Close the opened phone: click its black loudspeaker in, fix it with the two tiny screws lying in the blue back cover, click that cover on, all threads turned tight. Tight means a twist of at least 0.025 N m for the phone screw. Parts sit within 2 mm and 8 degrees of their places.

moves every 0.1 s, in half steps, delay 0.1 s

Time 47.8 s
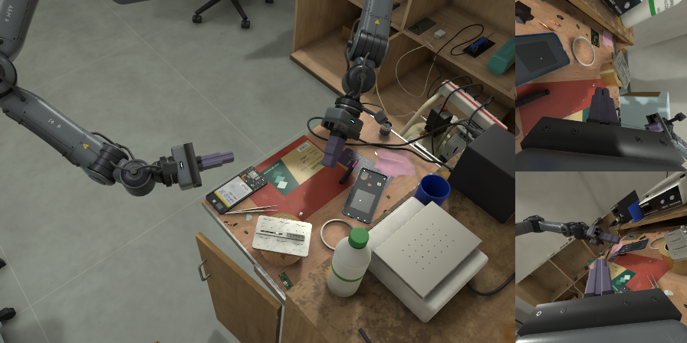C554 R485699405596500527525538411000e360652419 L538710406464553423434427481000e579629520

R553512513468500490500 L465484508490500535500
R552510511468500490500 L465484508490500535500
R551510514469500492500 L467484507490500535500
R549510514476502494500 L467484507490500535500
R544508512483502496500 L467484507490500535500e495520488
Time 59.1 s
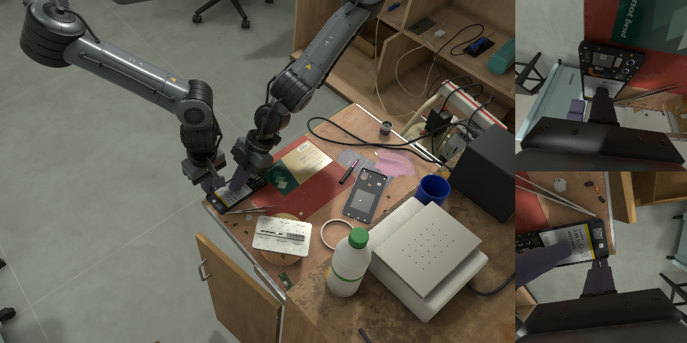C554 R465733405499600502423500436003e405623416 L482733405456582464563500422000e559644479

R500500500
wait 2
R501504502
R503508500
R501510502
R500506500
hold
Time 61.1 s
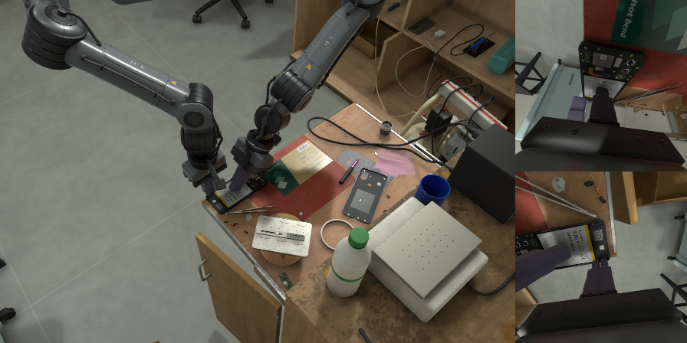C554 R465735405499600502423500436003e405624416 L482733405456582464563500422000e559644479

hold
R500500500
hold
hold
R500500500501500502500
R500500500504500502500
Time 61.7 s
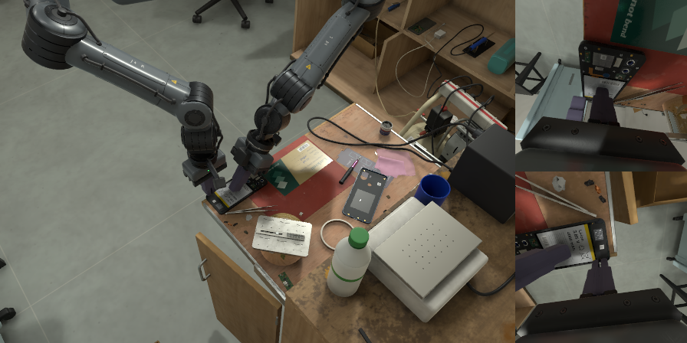C554 R465735405499600501423500436003e405624416 L482733405456582464563500422000e559644479

hold
hold
R500502500
R500504500
hold
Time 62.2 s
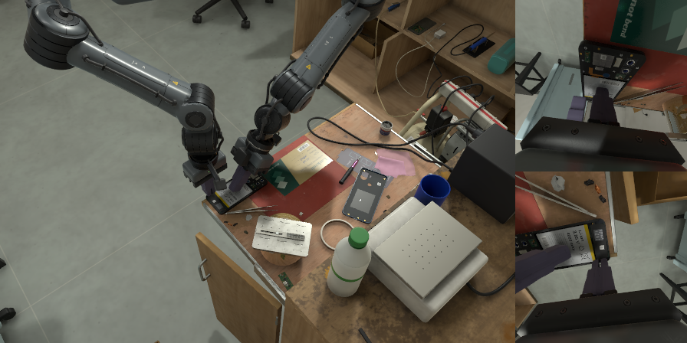C554 R465735405498600503423500436003e406624416 L482733405456582464563500422000e559644479

R500502500
R500504500
hold
hold
hold
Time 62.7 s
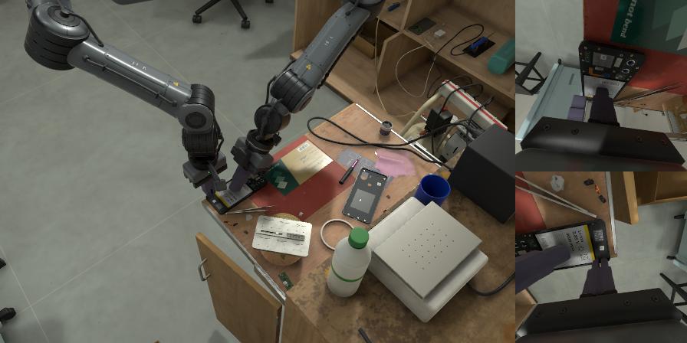C554 R465735405498600503423500436003e406625416 L482733405456582464563500422000e559644479

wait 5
R498504501500500500510
hold
hold
hold
R505504506
hold
R505500506
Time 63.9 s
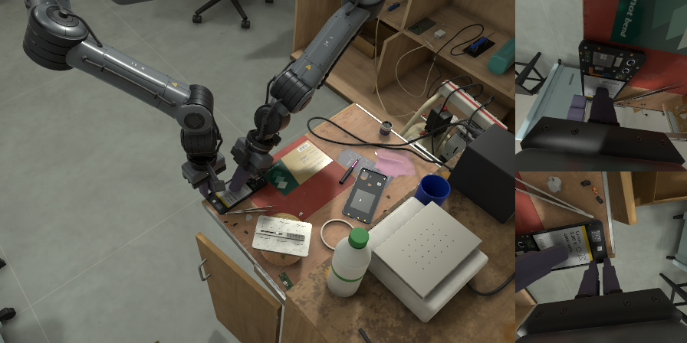C554 R465735405498600502423500437012e405625416 L482733405456582464563500422000e559644479

R504494505
R503488503
R500484500
R498488501
hold
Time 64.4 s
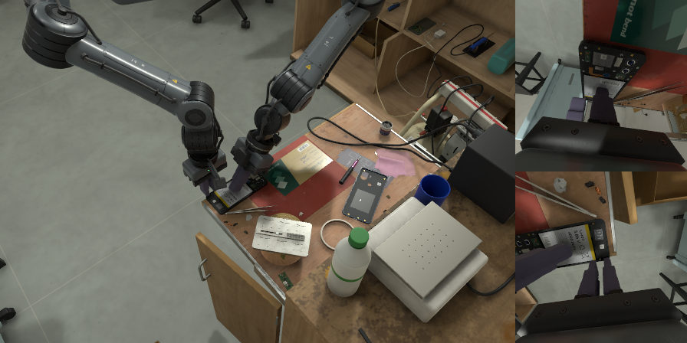C554 R465733405498600502423500436013e405623416 L482733405456582464563500422000e559644479

R500500500
hold
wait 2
R503480500500500497487 L503492503
R506462500498498494500 L507478505
R512466498496492485500e471470491 L520466504e516472510
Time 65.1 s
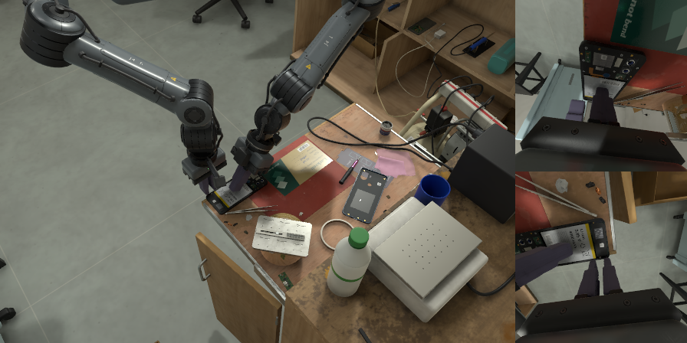C554 R465731405499600503423501436013e404622416 L482733405456582464563500422000e560644480

R519478497493486477500 L532462507500502497521e520466514
R523482499492484472500 L541470505498508491500
R524480501491484471500 L541482502496516485500
R521480500491484471500 L541492499494522481500
R523480499493484470500 L541496496495526478500
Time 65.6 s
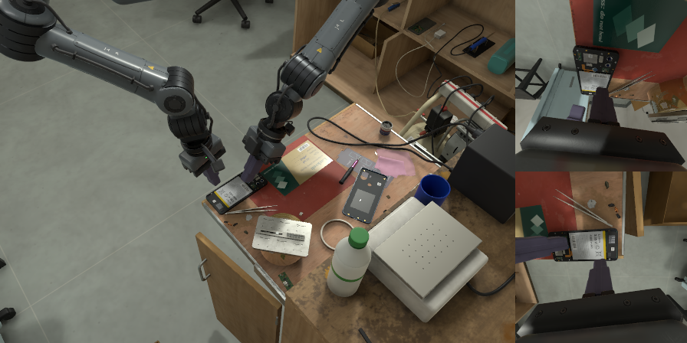C554 R471723405520598497433511427000e393617413 L491725407459584465558494419000e564636483

R524482501493484470500 L541498496493528477500
R524482501491484471500 L540500495493526477500
R524480501491484471500 L541500496493526477500
R523478502493484470500 L543498495493526477500
R523480502491484468500 L543498495493526477500
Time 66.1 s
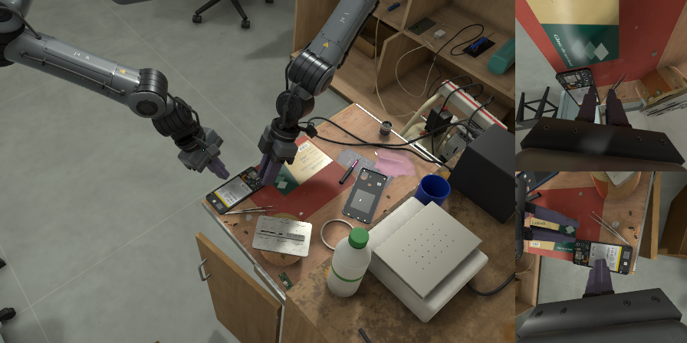C554 R477718405547588494450521416000e380618411 L502724406469590469532479408021e564630482

R523480502490484469500 L540498495493526477500e500478497
R521480503491484471500 L541498496493526477500e499478496
R521482500491484471500 L545498494493526477500e499476496
R521484500491484471500 L545498494493526477500e501484502
R521486503493484470500 L542496493493526477500e503488503
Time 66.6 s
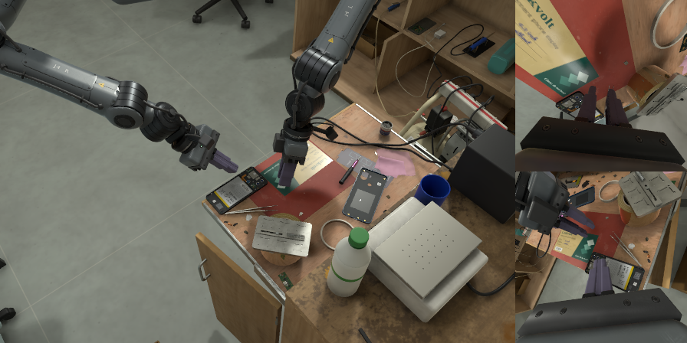C554 R483712405571571496470525408000e369624411 L514723404482593469502468405021e564625481

R521488503493484470500 L542498493493526477500e503482500
R520492504491484471500 L541500496493526477500
R520486504491484471500 L540498495492526478500
R520488502493484470500e502532506 L542500493492526478500
R518490503491484468500 L543502492493526477500
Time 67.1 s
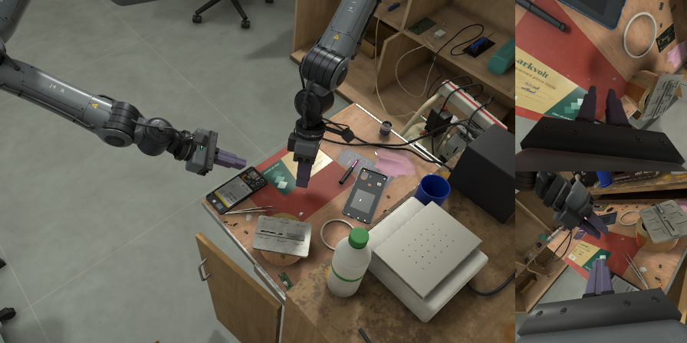C554 R489708406588548504492522403000e365634413 L526723402494593465471465411021e565621482

R518490506490484469500 L543504492493526477500
R518490506491484471500 L542506493493526477500
R518488506491484471500 L542504493492526475500
R518490503491484471500e509524508 L542502493491526477500e510504515
R517490504493484470500e524546513 L542504493492526478500e512512521
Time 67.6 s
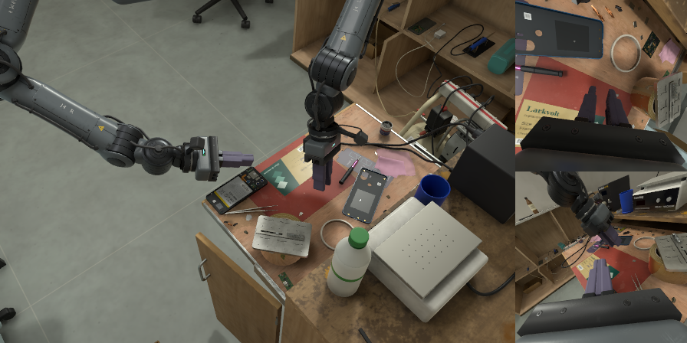C554 R494705407596522515513512402000e368644415 L538724400505591459442469425021e566619483

R518488506493484470500 L542504493493526477500e511510517
R515490506492486472500 L542504493493526477500e511512519
R508494501496492483500 L542504493492526478500e514514525
L539504493492526478500e512512524
R500498500499500498500 L538502492493526477500e511514522
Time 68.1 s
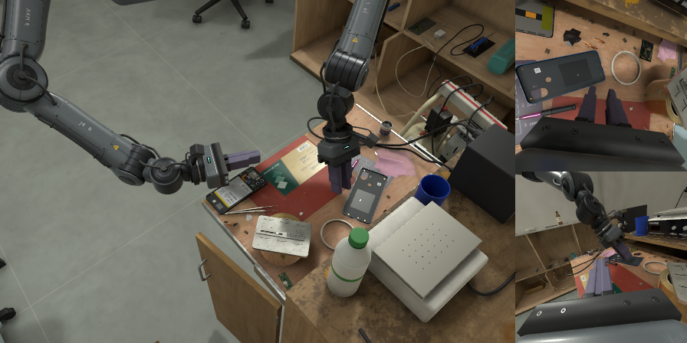C554 R498703408596500527527501404000e375655418 L549725398513586450419480445021e569622489

L539504490493526477500e510514521
L539504493492524478500e511510522
L537504495493524480500e509516523
L529512497494518484500e508522522
L519520497495512488500
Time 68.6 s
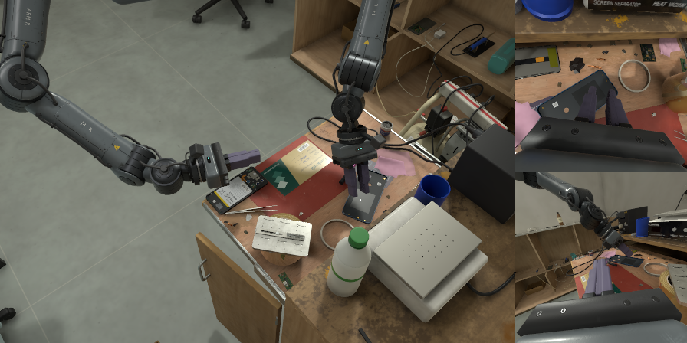C554 R498703408596500527527500404000e375655419 L560726396517579441406496467021e572626494

L509528498498508494500
L502530499
L500520500
hold
L500500500
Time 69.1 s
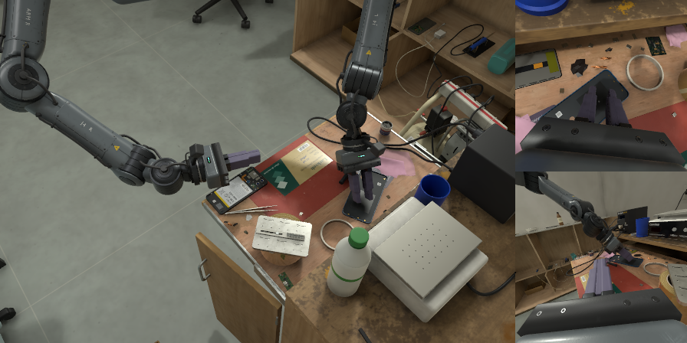C554 R498703408596500527527500404000e375655419 L563732396517577438404500474021e572630494

hold
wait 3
L500502500500500500497
L500506500
L498506501500498500500
L500506503500498500496
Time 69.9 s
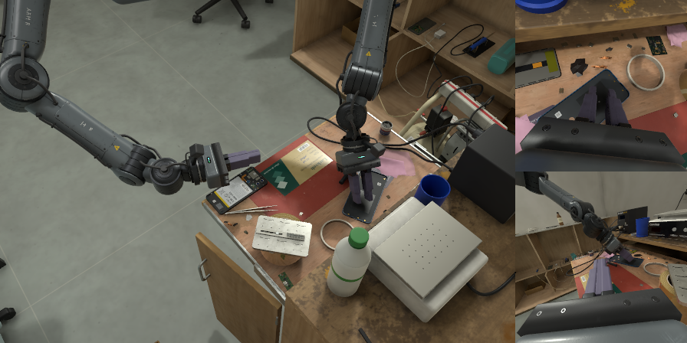C554 R498703408596500527527500404000e375655419 L563733396517577438404500473018e571631494

L501506502
L500506500
L498506501
hold
hold
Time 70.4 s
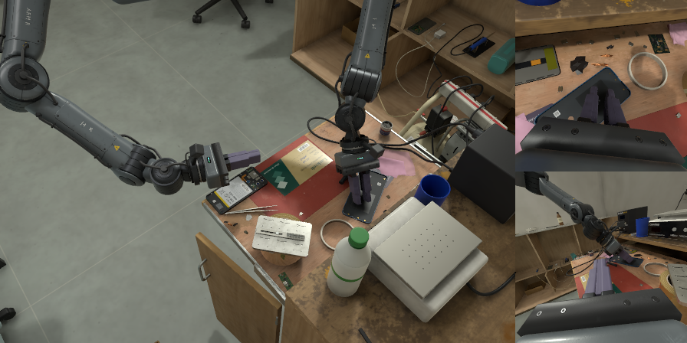C554 R498703408596500527527500404000e375655419 L562734396518577438404500473016e571632494

L500500500
L500498500
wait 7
L500500500500500500497
hold
hold
hold
L500500500500500500497
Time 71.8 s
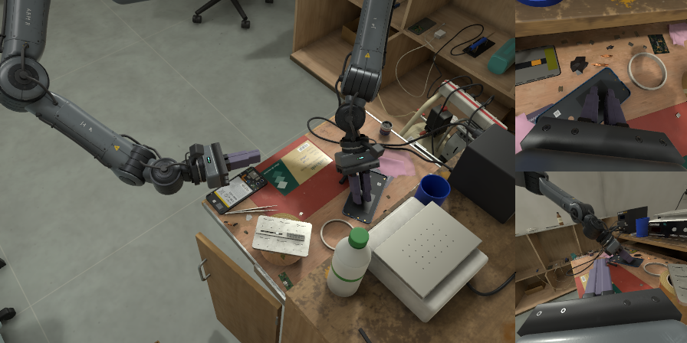C554 R498703408596500527527500404000e375655419 L562734396518577438404500473013e571631494

hold
L500500500500500500497
hold
L500500500500500500504
hold
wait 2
